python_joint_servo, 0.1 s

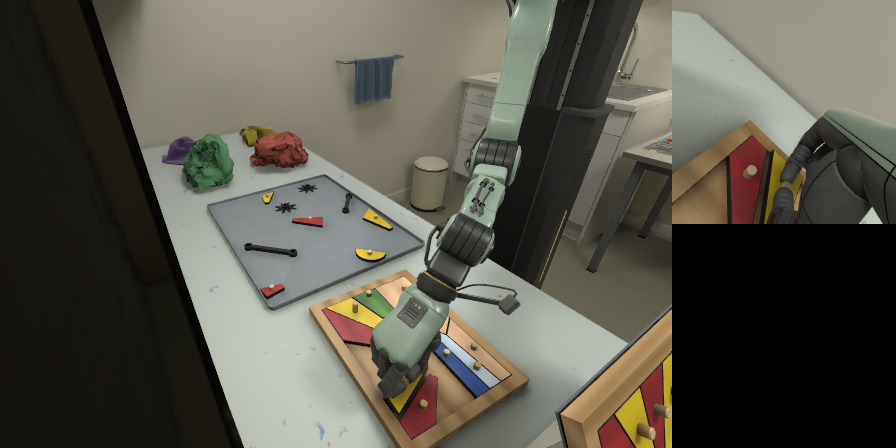R joints -30 22 74 -18 -58 27, 670 301 31, 7 0 -100, 99 13 7, 0, tips 22 42 128, 25 67 130, 8 54 76, -14 52 68. Torso joints 706. Base. Camera 940 547 566, -44 -73 -53, -85 52 -2
arm.servo_j([-0.527, 0.375, 1.293, -0.307, -1.020, 0.469])
arm.gripper.move(0.000)
arm.move_thumb(0.022, 0.042, 0.128)
arm.move_index(0.025, 0.067, 0.130)
arm.move_middle(0.008, 0.054, 0.076)
arm.move_ring(-0.014, 0.052, 0.068)
torso.move(0.706)
base.move(0.000, 0.000, 0.000)

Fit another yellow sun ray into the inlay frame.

arm.servo_j([-0.527, 0.375, 1.279, -0.310, -1.006, 0.475])
arm.move_thumb(0.024, 0.050, 0.125)
arm.move_index(0.026, 0.059, 0.126)
arm.move_middle(0.008, 0.054, 0.077)
